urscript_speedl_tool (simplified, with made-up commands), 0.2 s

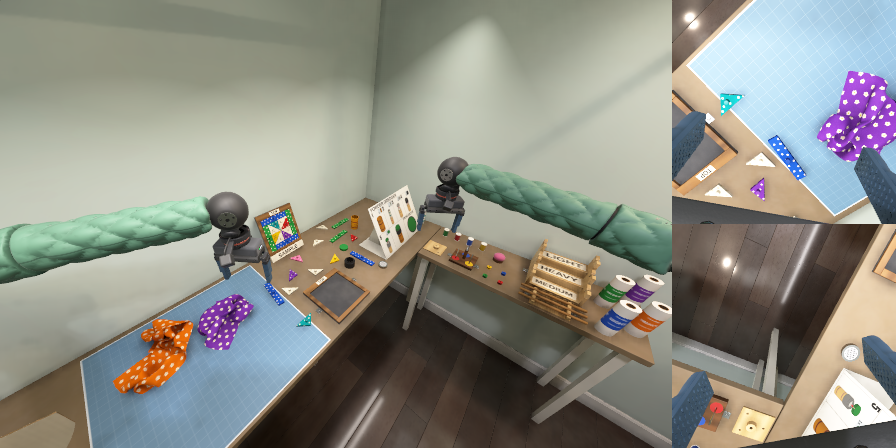R 360 454 663, 0 100 0, -100 0 10, 110. L -246 465 442, 0 100 0, -100 0 10, 110. Base. Camera 1644, 0 55 83, 100 0 0

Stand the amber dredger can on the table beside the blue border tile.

right: speedl(in_tool([0.003, 0.002, -0.003, 0.00, 0.00, 0.00]), a=5)
right: rq_move(0)
left: speedl(in_tool([0.003, 0.002, -0.001, 0.00, 0.00, 0.00]), a=5)
left: rq_move(0)
set_base([0.124, -0.088, 0.05])
